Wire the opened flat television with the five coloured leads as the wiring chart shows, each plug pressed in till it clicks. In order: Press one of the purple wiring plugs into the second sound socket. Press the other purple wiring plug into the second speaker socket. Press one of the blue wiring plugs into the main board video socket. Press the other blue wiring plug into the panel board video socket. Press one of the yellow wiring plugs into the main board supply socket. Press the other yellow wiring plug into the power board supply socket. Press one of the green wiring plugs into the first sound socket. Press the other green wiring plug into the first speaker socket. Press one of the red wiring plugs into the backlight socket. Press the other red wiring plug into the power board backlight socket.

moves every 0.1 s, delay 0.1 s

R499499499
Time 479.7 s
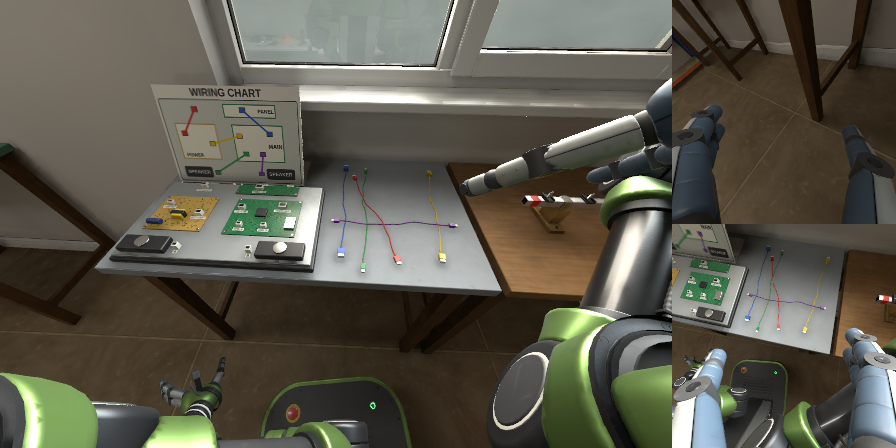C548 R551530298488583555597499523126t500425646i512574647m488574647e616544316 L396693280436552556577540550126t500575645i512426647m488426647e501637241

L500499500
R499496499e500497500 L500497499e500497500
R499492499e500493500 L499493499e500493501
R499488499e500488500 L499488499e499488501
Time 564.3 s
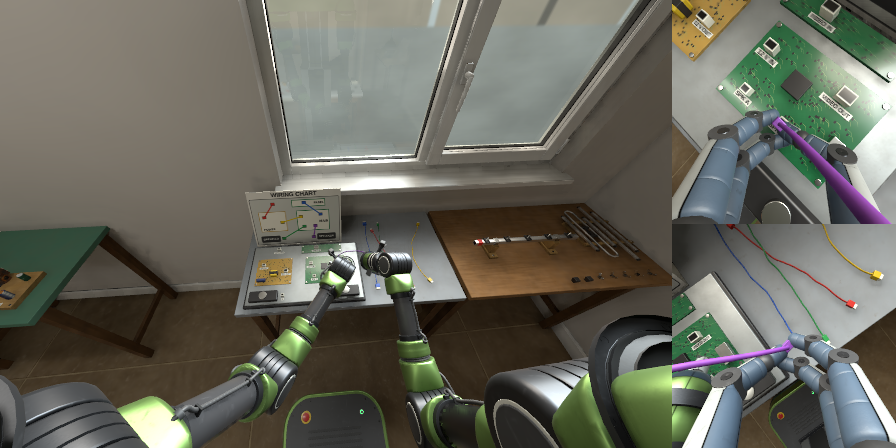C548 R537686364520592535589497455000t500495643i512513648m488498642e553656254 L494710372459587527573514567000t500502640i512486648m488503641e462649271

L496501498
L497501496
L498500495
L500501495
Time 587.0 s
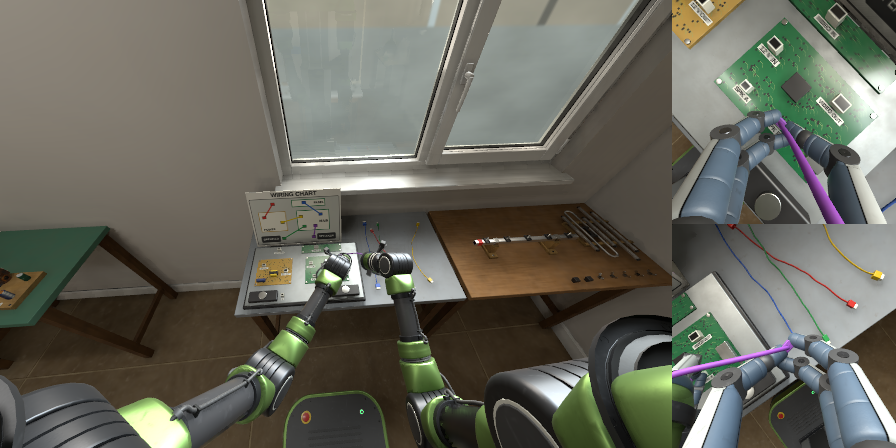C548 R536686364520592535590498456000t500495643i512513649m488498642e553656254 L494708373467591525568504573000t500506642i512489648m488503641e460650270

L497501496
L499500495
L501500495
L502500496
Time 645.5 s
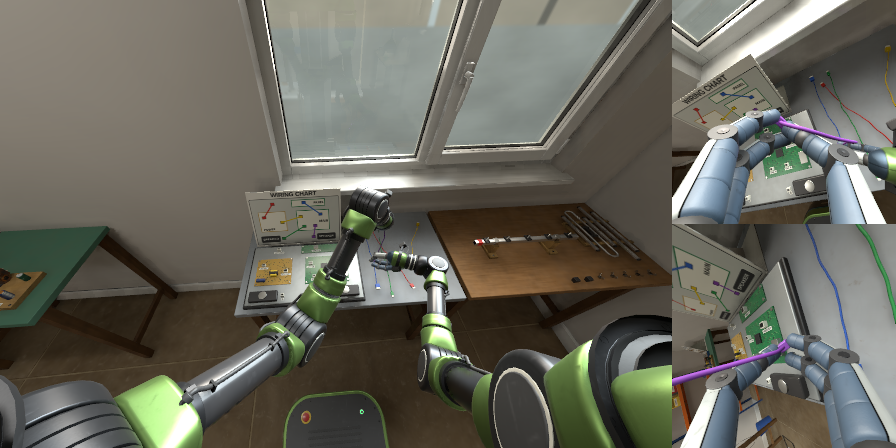C548 R539695378434566537566574486005t500488646i512512647m488507647e562652274 L526636385484570570586545475000t500506643i512488647m488503642e478634289

Rt500523487i500481490m500484491
Rt500529481i500474485m500479487
Rt500525484i500473485m500484491
Rt500523486i500471484
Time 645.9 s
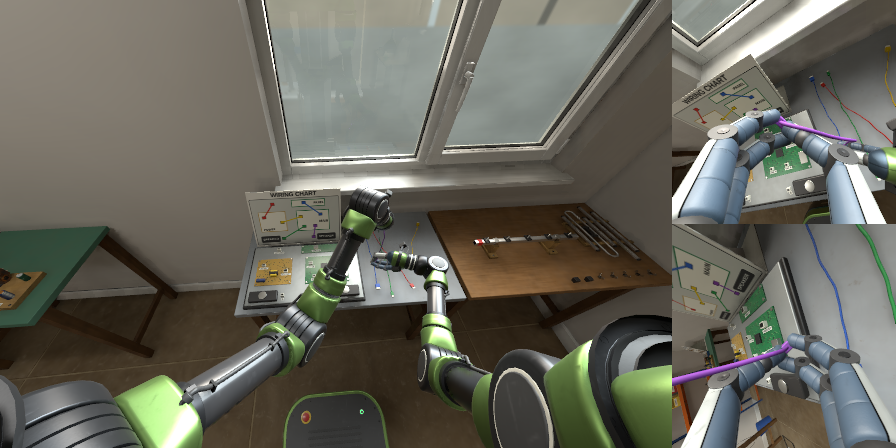C548 R539695378434566537566574486000t500494642i512512647m488498642e562652274 L526636385484570570586545475000t500506643i512488647m488503642e478634289

Rt500522487
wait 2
R498499497500500497500 L490506498499497498500
R497499495499500495500 L479513497498493496500
R496499492499500492500 L465524495497487493500
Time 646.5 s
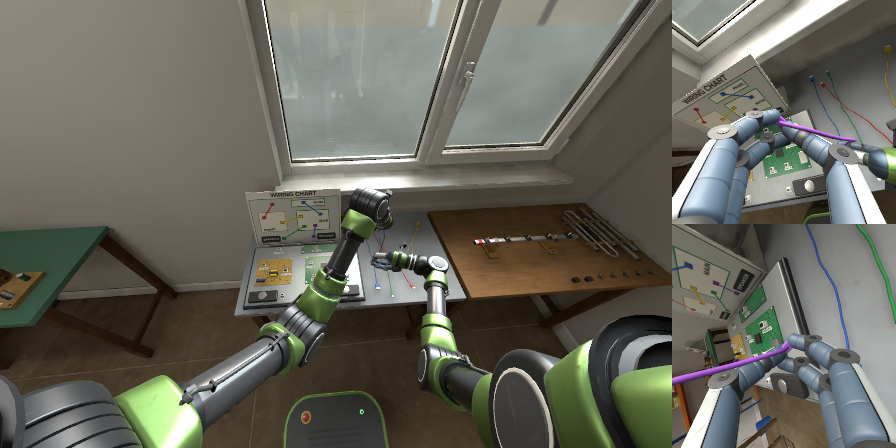C548 R539696378435566537567573486000t500494642i512512647m488498642e561652273 L525637385483570569587544476000t500506643i512488647m488503642e476635289

R495499489498501489500t500521488 L455531492496483491500
R495498487499502488500 L450536488495480490500
R496497487499502487500 L448538486495479489500
R496496486499502487500i500470483 L449539483495479489500
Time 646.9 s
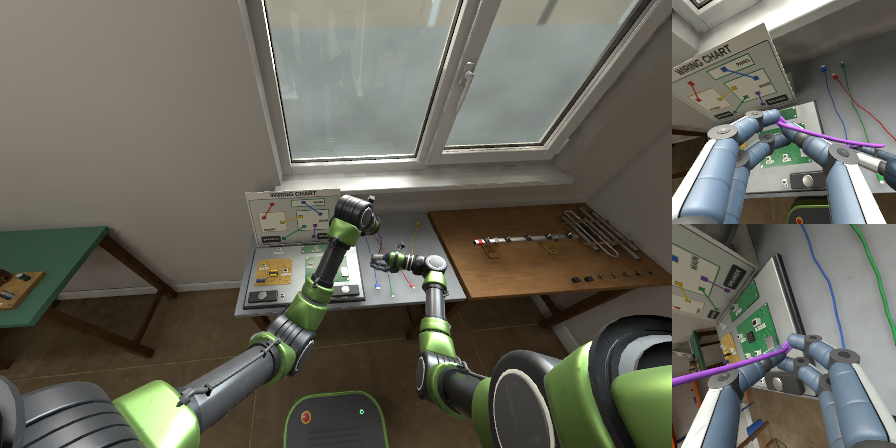C548 R538696375443574536574565484000t500494642i512512647m488498642e559654268 L512647383478575562593535490000t500506643i512488647m488503642e468642283

R497495487499502487500 L451540481495478489500
R497494487499503487500 L453539480495478489500
R498493487500504486500 L456539478495478489500
R498491487500504486500 L459537477495479489500
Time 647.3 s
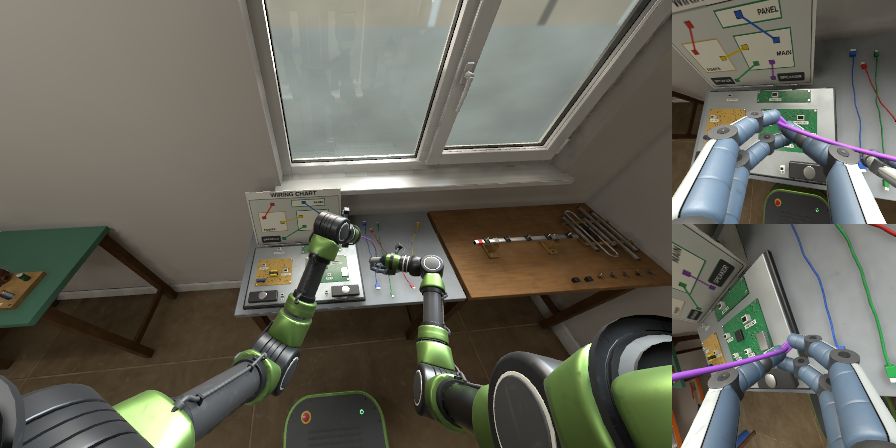C548 R538695371453581537581555481000t500494642i512512647m488498642e557655264 L498658378475580554597525508000t500506643i512488647m488503642e462647277

R499490487500504486500 L463535476495479489500
R500489488500504486500 L469531478496480488500
R501489489500504485500 L475527481497480487500
R501490492500504484500 L485520487499480485500
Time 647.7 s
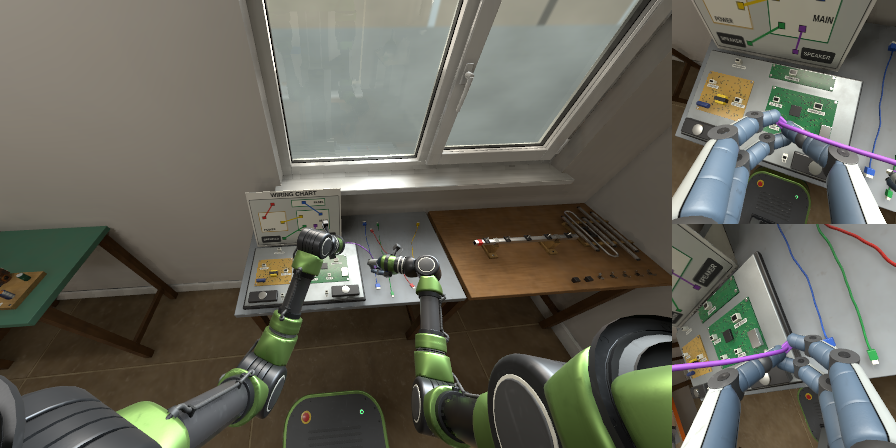C548 R538692368468587538588543478000t500494642i512512647m488498642e556656258 L486669371474586543595514529000t500506643i512488647m488503642e455651268

R501490493499504483500t500521489i500469482 L494515493500481484500
R501490495499504481500 L503514499502482484500
R500489496498505479500 L509519502501482485500
R499489496499505478500 L515532502500484488500
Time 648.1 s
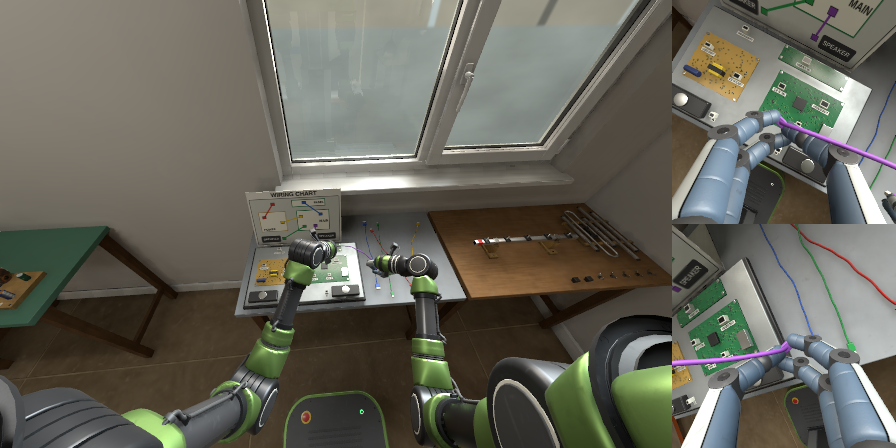C548 R539689366488592539593523473000t500493643i512512647m488497642e554656254 L484676369481591538587497550000t500506643i512488647m488503642e452653261

R497489496499505479500 L519544499498486491500
R496492496499504482500 L522552494497490495500
R495494496500504485500 L522552490496495498500
R495497496500503489500 L519545488497498500500
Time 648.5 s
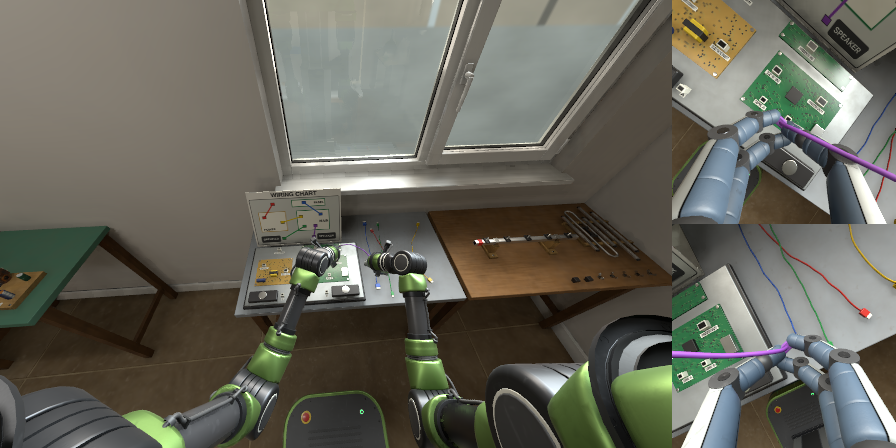C548 R539687365508592537595504469000t500493643i512512647m488497642e554656254 L489687369485593534578491562000t500506643i512488647m488503642e452654260

R496498496500502492500 L515536489497500502500
L510523491
hold
hold
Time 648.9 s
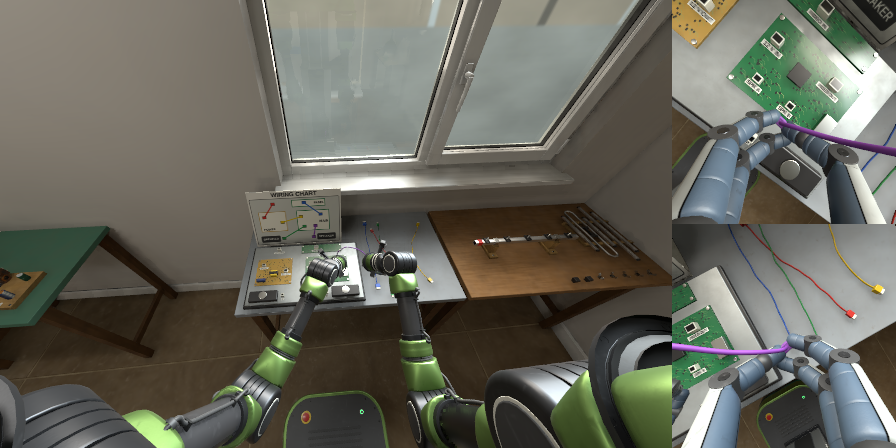C548 R538686364519591537594494466000t500493643i512511647m488497642e553656254 L494700365483594530577494563000t500506643i512488647m488503642e453654259

Ri500469481
hold
hold
hold
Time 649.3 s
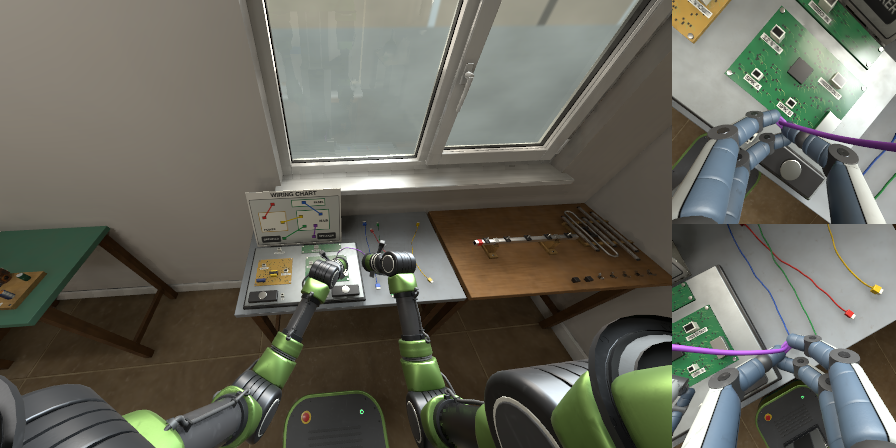C548 R538686364519591537594494466000t500493643i512511647m488497642e553656254 L495701365483594530577494563000t500506643i512488647m488503642e453654259

hold
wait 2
L499502505500499502500
L499506511499498504500
L499510516498496506500
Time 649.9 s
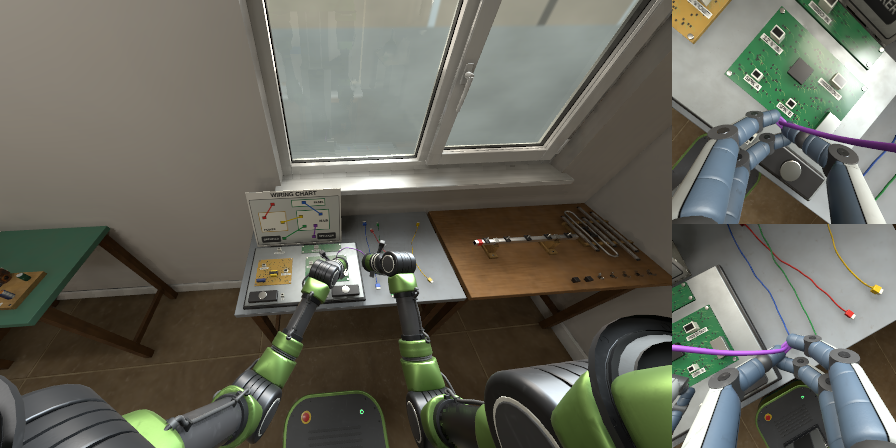C548 R538686364519591537594494466000t500493643i512511647m488497642e553656254 L494702366481594529577496564000t500506643i512488647m488503642e454653261

L499511518498496507500
L499512515
Rt500521489i500468480 L499511511499498504500
R500499499 L500509506
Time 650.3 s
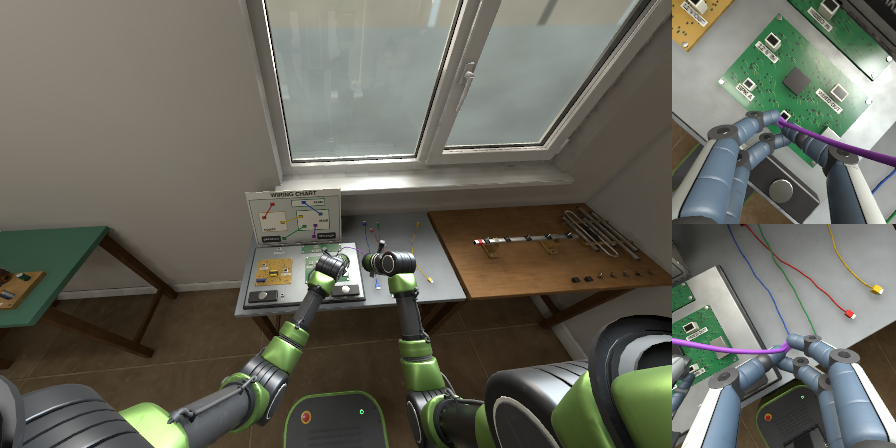C548 R538686364519591537594494466000t500493643i512511647m488497642e553656254 L494706371474593527575502566000t500506643i512488647m488503642e457651267

L501506503
hold
L500502502
L498501501
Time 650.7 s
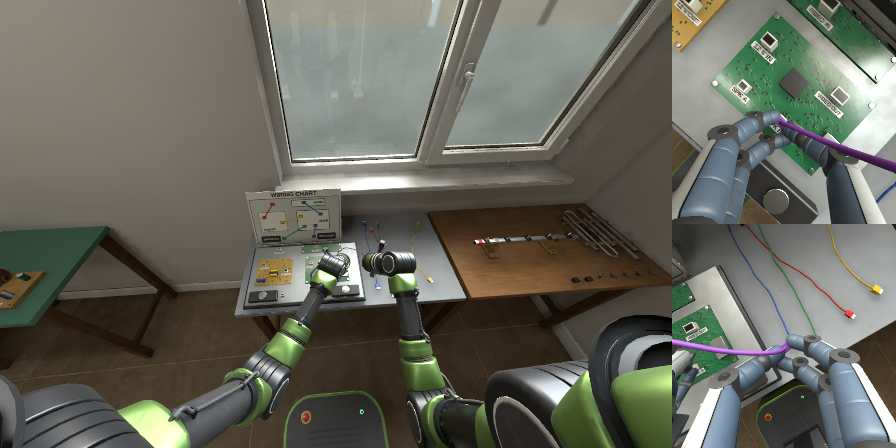C548 R538686364519591537594494466000t500493644i512511646m488497642e553656254 L494707372473593526574503567000t500506643i512488647m488503642e458651268

L496501500
L496501498
L496501496
L498501495
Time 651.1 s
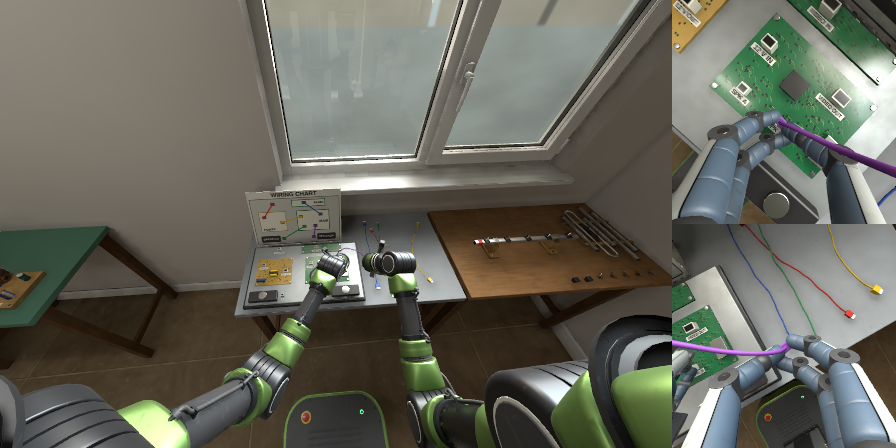C548 R538686364519591537594494466000t500493644i512511646m488497642e553656254 L493708373473593526574503567000t500506643i512488647m488503642e458651268

L500501495
L503500496
L504500498
L504500500
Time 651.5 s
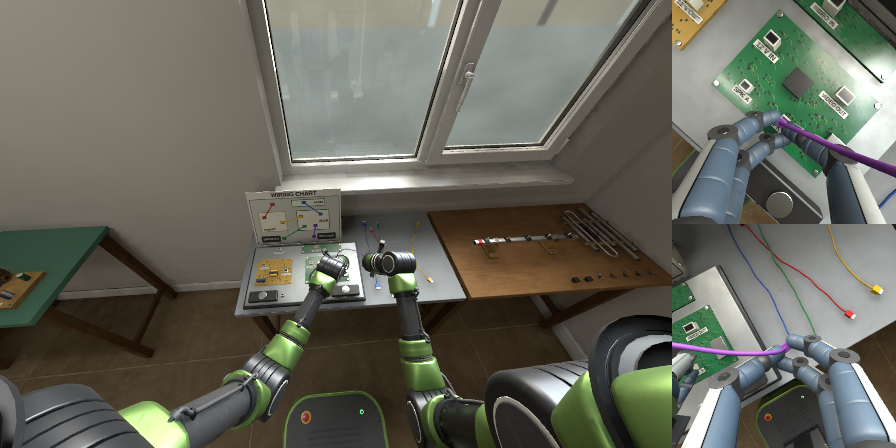C548 R538686364519591537594494466000t500493644i512511646m488497642e553656254 L494708372473593526574503567000t500506643i512488647m488503642e457651268

L503501502
L501501503
L499501503
L497501502
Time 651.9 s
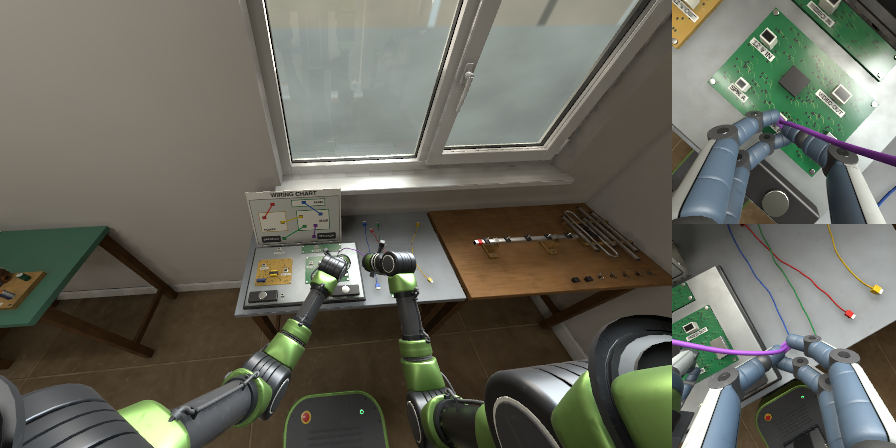C548 R538686364519591537594494466000t500493644i512511646m488497642e553656254 L494709373473593526574503567000t500505643i512487647m488503642e458651269

L496502501
L496502499i500528486
L496502497
L498502495
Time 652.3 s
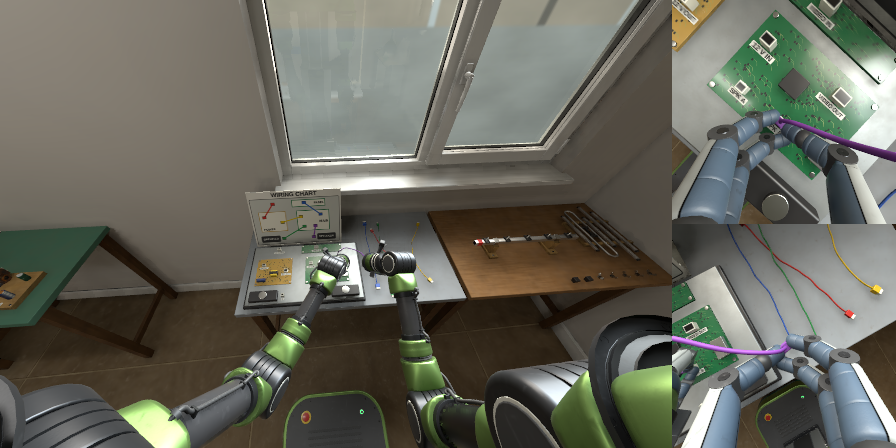C548 R538686364519591537594494466000t500493644i512511646m488497642e553656254 L494709373473593526574502567000t500505642i512487647m488503642e458650269

L499503495
L500503496
L501503497
L501503499
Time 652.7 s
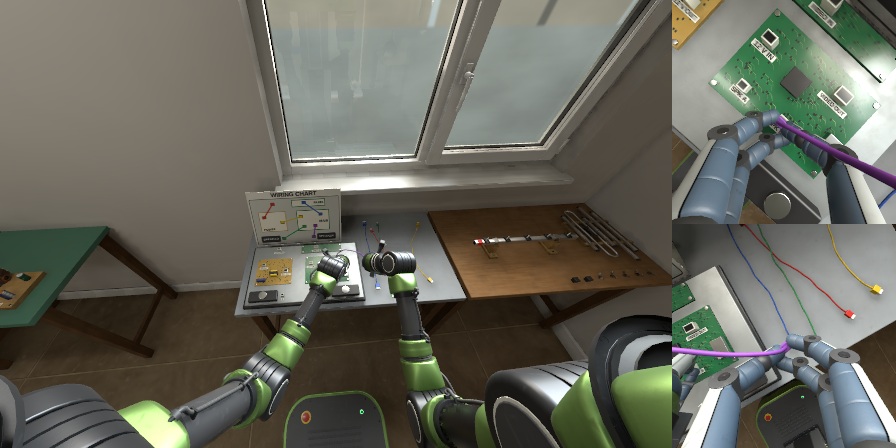C548 R538686364519591537594494466000t500493644i512511646m488497642e553656254 L494709372473593527574502567000t500505642i512487647m488503642e458651268

L501503500
L500503500
L499504499500500499500
hold
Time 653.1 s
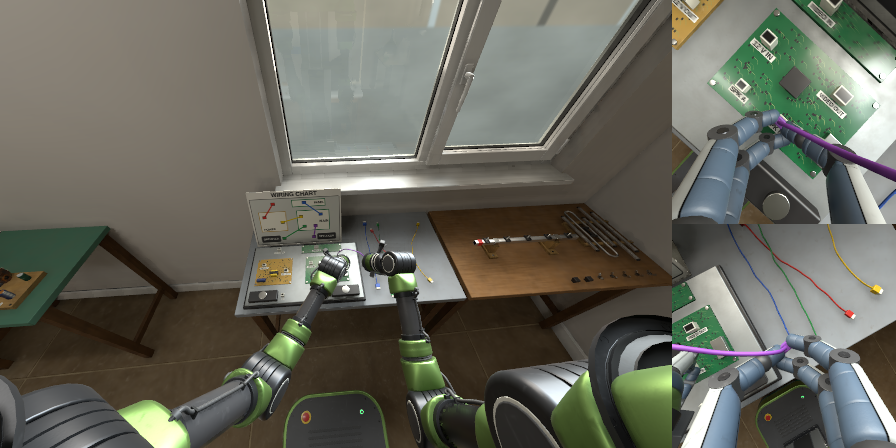C548 R538686364519591537594494466000t500493644i512511646m488497642e553656254 L494709373473593527574502567000t500505642i512487647m488502642e458651269

hold
hold
L500505498500498500500
L500506498499496500500
L500507498
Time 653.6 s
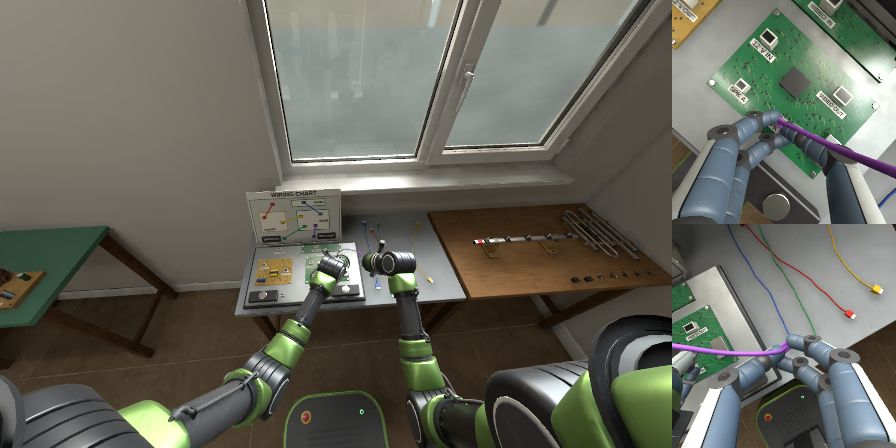C548 R538686364519591537594494466000t500493644i512511646m488497642e553656255 L494709373474593527574502567000t500505642i512487647m488502642e458651268

Rt500521489i500468479 L500508498t500477486i500529485
L500509498
L500510497
hold
